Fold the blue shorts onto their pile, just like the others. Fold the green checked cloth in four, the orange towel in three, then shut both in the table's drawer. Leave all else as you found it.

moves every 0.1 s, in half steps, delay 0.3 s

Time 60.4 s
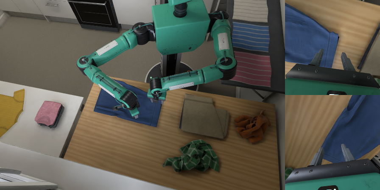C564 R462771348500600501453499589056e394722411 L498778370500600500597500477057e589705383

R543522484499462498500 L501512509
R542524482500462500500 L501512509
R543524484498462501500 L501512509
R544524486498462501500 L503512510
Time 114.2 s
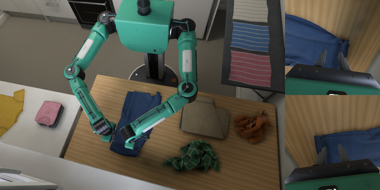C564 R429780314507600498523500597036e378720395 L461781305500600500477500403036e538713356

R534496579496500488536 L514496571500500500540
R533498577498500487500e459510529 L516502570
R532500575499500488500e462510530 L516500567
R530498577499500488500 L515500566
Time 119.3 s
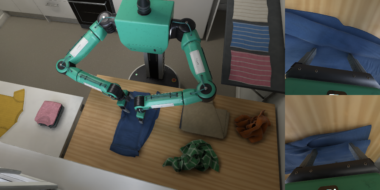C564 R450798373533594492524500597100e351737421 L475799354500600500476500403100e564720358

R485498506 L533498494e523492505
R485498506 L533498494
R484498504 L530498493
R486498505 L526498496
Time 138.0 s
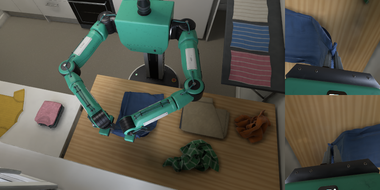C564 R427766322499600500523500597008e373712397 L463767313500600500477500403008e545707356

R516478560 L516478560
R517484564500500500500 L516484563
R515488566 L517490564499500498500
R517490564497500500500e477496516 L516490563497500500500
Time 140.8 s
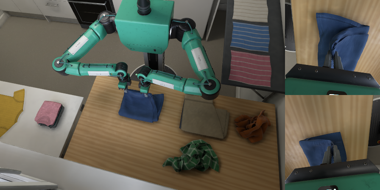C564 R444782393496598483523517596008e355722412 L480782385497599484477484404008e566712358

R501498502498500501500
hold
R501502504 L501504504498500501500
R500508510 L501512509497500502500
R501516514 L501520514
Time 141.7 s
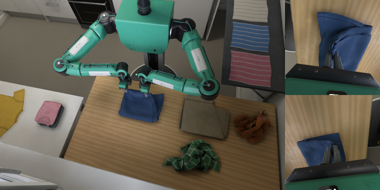C564 R444784395495598483523518596008e355724412 L480785386496598483477482404008e566714358

R499528513509500499500 L501530512508500497500
R500522510509502499500 L500522507509500499500
R500516507506500498500 L501516504507500500500
R501508504 L501508504
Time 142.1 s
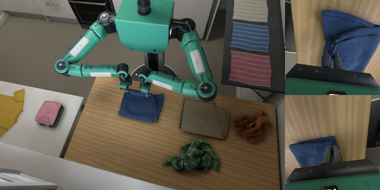C564 R444791398496599485522515596008e354728413 L481792390497599485477484404008e564719358

hold
hold
hold
hold
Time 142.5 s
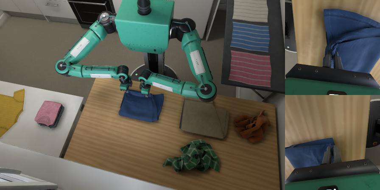C564 R444794399497599489523511597008e354730414 L481795390497599489477489403008e565722359

hold
R500500500
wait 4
R501498502501500502540 L501500502500500500540
R501498502501500502540 L501500502500500500540
R500498500500500500540 L500500500500500500540
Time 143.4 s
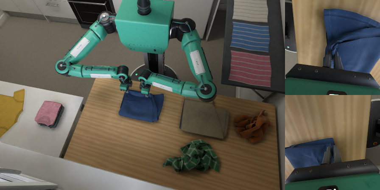C564 R444794399497599489523511597008e354730414 L481795390497599489477489403008e565722359

L500498500500500500525
hold
hold
hold
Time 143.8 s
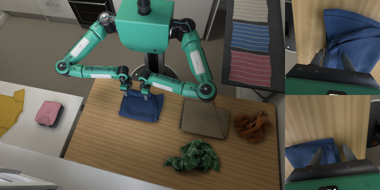C564 R444794399497599490523511597064e354730414 L481795390497599489477489403064e565722359

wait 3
R501500502503500498500 L501502502502500499500
R501502502506502498500 L501504502506500498500
R503504500510502497500 L500506500510500497500
R504506502512500496500 L500506500512500496500
R505506506510500497500 L502504506510500497500
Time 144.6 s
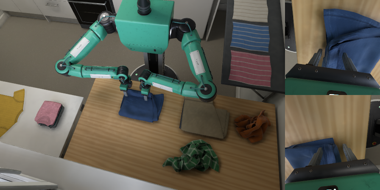C564 R444794399498600491523509597064e354730415 L481795390498600490477490403064e565722359

R505504514508500497500 L503504515508500497500
R508500521 L506502523
R506498525502500499500 L507500527502500499500
R505498528 L508498529e497500500
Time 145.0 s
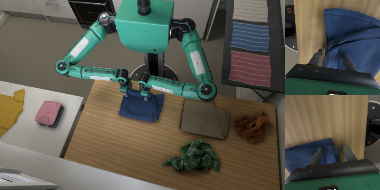C564 R445796399500600499524501597064e354731415 L481797391500600498477498403064e565723359

R508500529 L508500529e497502500
R508500529 L507500530e494502499
R507500530 L507500530
R507498530 L507500530
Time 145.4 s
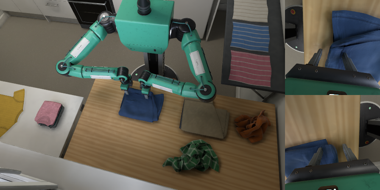C564 R446796404501600500524500597064e354732415 L482797396500600500477500403064e565724359

R507500530 L508500529
R508500529 L508500529
R508498529e505500494 L507500527
R506498525 L506500525
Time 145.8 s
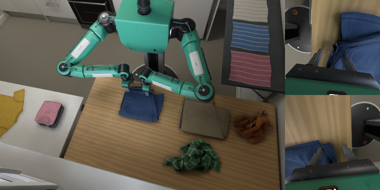C564 R447796410501600500523500597064e355734415 L483797402500600500477500403064e563725359

R506498523 L506498523
R506500518 L504498519
R504500512 L502500513
hold
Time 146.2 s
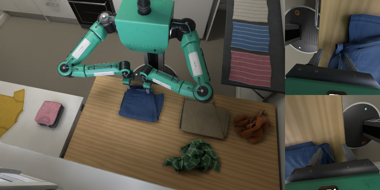C564 R449796415500600500524500597064e356735414 L485797407500600500477500403064e562726359

R501498504
L501498502
hold
hold
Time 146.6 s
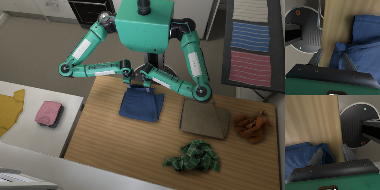C564 R449796417501600500523500597064e357736414 L485797409500600500477500403064e561727359

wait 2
R501500504503500500500 L501498504503500500500
R502500506507500500500 L503498508507500500500
R503500510510500497500 L504498512510500497500
R503500515513500498500 L504498516513500498500
R504500516513500498500 L504498519513500498500
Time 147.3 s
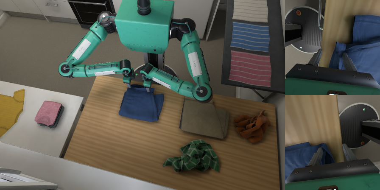C564 R449796418500600501523499597064e357736414 L485797409500600501477501403064e561727359

R507500520512500496500 L507500520512500496500
R505502521510500497500 L507502520510500497500
R503502518 L503502518507500500500
R504502512504500499500 L503502515504500499500
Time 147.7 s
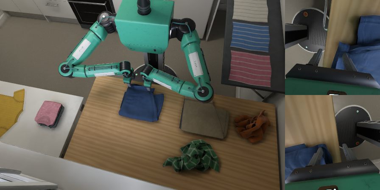C564 R450796420502599510523489597064e357736414 L486797412502599510477510403064e563728359

R504502509 L503502510
R502500506
hold
hold
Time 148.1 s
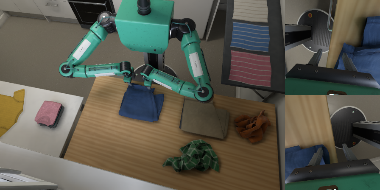C564 R451797423503599515523485596064e356738415 L487798415503599515477515404064e563730360

hold
R501500509502500499500 L502500506502500499500
R503502515504500499500 L503500508503500498500
R506502518506500498500 L503500510504500499500
R504502516506500498500 L503500510504500499500
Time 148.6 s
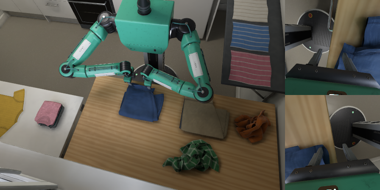C564 R451797424503599515523484596064e357738415 L487798416503599515477515404064e563730360

R504502512
hold
hold
hold
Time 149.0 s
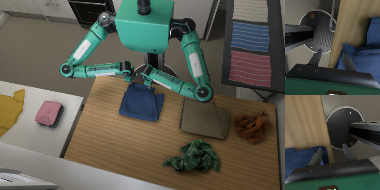C564 R451797427504598518523481595064e357739415 L487798417504598517477518404064e563731360

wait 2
R500488503500500500506 L501488502500500500506
R500472503 L501472502
R500454497 L502456499
R499444491 L501446492
R494442475498498501500 L503442473497500500500e518452494
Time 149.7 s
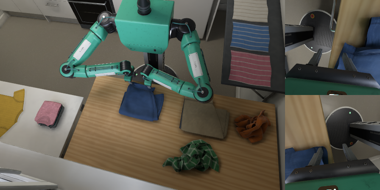C564 R451797427504598518523481595068e357739415 L487797417504598517477518404064e563730360

R491448460496500501500 L504446458496500501500e526448499
R487456448492500503500 L506454447494500502500
R485462442491500501500 L506462439492500503500
R486468436490500503500 L505468435491500501500
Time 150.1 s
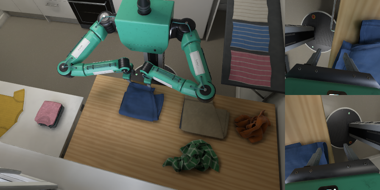C564 R451786424504598518523482596070e356732413 L487787415504599516477517404070e564723359

R485474434490500503500 L507472434491500501500
R484480433490500503500 L504478430491500501500
R484484433492500503500 L504484430491500501500
R484490433492500503500 L503490429494500502500
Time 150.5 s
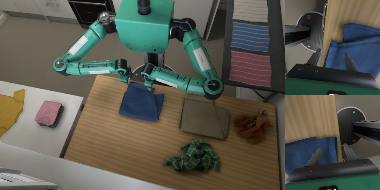C564 R448778412503599512523487597070e354724413 L489778402503599511477512403070e572715360

R483496431493500500500e500484500 L502494427494500502500
R483498431493500500500 L500498428494500502500e516490506
R483498431494500502500 L499498430494500502500
R483502431494500502500 L497500428496500501500
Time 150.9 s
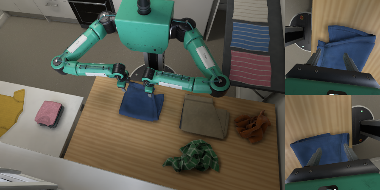C564 R444775398501600507523493597070e353721413 L489775387501600506477506403070e578711362

R483504431 L497502428496500501500
R486504439496500501500 L498502435496500501500
R487502448 L498502445
R492502461 L498502460
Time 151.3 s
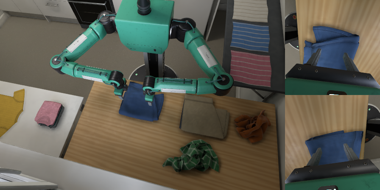C564 R441775383501600503523497597070e353718413 L489775371501600503476503403070e581710363

R493500473 L497500472497500500500
R496500488498500501500 L498500487
hold
hold
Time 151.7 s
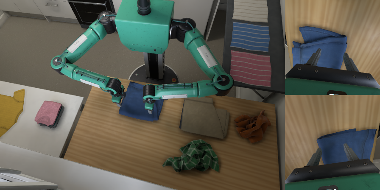C564 R438776371500600501523499597070e354719412 L489776359500600501476501403070e581710363

R501498502
hold
R497498502 L497498502
R491498504500502500500 L490498503 B500502502
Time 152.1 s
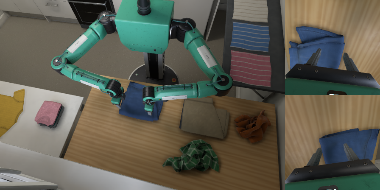C564 R438776370500600501523499597070e355719411 L489776357501600500476501403070e580710362

R483498507 L484498504500502500500 B500504505
R480498510500502500500 L479498505 B500505507
R477498512500504500500 L474498504498502501500e473494490 B500506508
R469500512500504500500 L466498505498504501500 B500508510
R462500515500504500500e474496529 L460498506500506500500 B500510512
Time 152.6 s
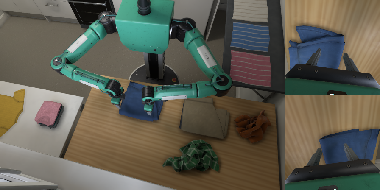C564 R437776370500600501523499597070e355719412 L488776357501600500476501403070e580710362

R458498518500506500500e472492533 L457498509500506500500 B500511513
R455498520500506500500e464492538 L453500509500506500500 B500512514
R451500521500506500500 L448500510500506500500 B500513516
R446496521500508500500 L443498509500506500500 B500514517
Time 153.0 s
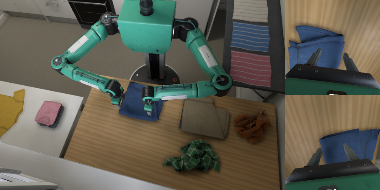C564 R437776369500600501523499597070e355719412 L488776357500600500476500403070e580709362

R442496522500508500500 L438496510498508501500 B500514518
R439498524500508500500 L437498511500508500500 B500515519
R437498526498508501500 L434498511500508500500 B500516520
R437498526500508503500 L431498510500508500500e429500490 B500517521
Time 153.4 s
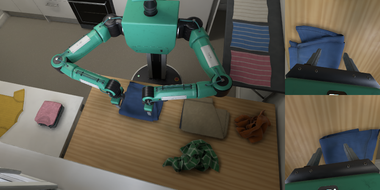C564 R437776370501600501523499597070e355717414 L488776357501600500477500403070e580710362

R437498526501508502500 L432500512498508501500e430496491 B500517522
R435498527500508500500 L431498513500508503500 B500518522
R434500528500508500500 L429500511500510503500 B500518521
R433498526500510500500 L429498511500510500500 B500517521
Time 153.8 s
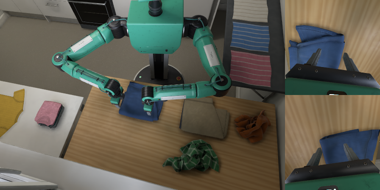C564 R437776370500600500523500597070e357717417 L487776357501600501476501403070e579711362

R433498526500510500500 L429498511500508500500 B500517521
R435498527500508500500 L431498513500508500500 B500517521
R437498526501508502500 L435498512498508501500 B499517521
R441496525501508502500 L437498511498508501500e432500502 B499516520
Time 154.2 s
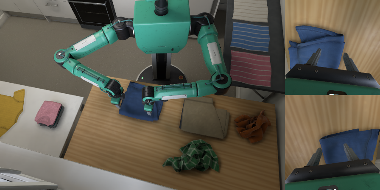C564 R437776370500600500523500597070e359715421 L488776357500600500476501403070e579711365

R441498525500508500500 L438498510498508501500e438498503 B500515519
R445498522498506501500 L441498510500508500500e436500504 B500514518
R448500520500506500500 L445500510500506500500 B500514517
R454498518500506500500 L450498509500506500500 B500513515
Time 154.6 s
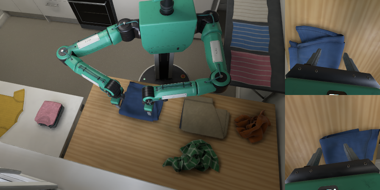C564 R437776370500600501523499597070e363714426 L488776357500600500476501403070e579712369

R458498518500506500500 L457498509498506501500 B500511514
R462496515501506502500 L460496506498504501500 B500510513
R466498515 L463498507498504501500 B500509511
R472498513498504501500 L470498507500504500500 B500508509
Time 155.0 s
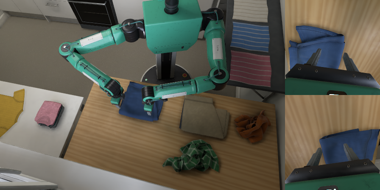C564 R437776370501600500523499597070e367711431 L488776357501600501476501403070e579712372

R478498511 L478498504 B500506508
R484496509500502500500 L482496506500502500500 B500505506
R489498505 L488498504 B500503504
R495498504500502500500
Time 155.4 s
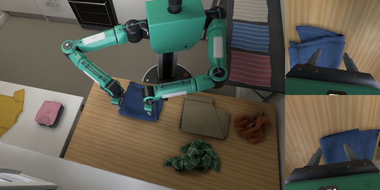C564 R437776370500600501523499597070e371710434 L488776357501600500476500403070e579713375

hold
L501498502
hold
hold
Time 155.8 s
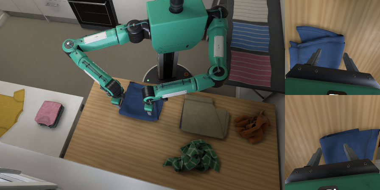C564 R437776370500600501523499597070e372710435 L488776357501600501477501403070e578713377

R501504494504500499478 L502504496504500499478
R501512487509500499500 L502512489509500499500
R498522480510500497500 L502522482512500499500
R497528475513500498500 L501528477513500498500
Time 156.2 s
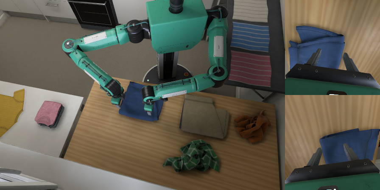C564 R437776370500600501524499597070e372710435 L488776357501600501477501403070e578713377

R499536474515500497500 L501534477515500497500
R500542476515500497500 L499540478515500497500
R498546480512500496500 L499546478512500496500
R497544482509500499500 L498546484508500497500
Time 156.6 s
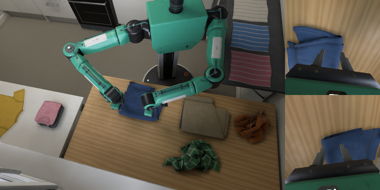C564 R437781365502599510523490597048e374711429 L488782353502599510477510403048e575717377

R497542490506500498500 L499542488506500498500
R500536493504500499500 L499538491
R500528497 L499530496
R502520499 L502520499500500500500
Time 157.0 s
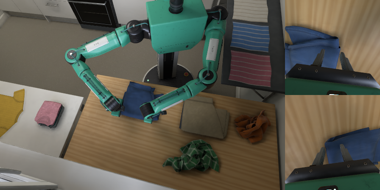C564 R436791360504598519523481595048e377715421 L487792348505598519477519405048e568723380

L503510500
hold
R501498502
hold
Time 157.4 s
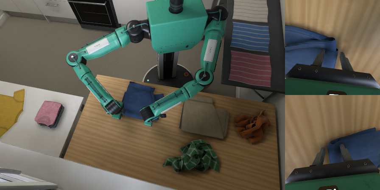C564 R436797359505598520523479595048e378717419 L487798347505598520477521405048e565728381

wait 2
L504496502
R504496502
hold
L502498503
hold
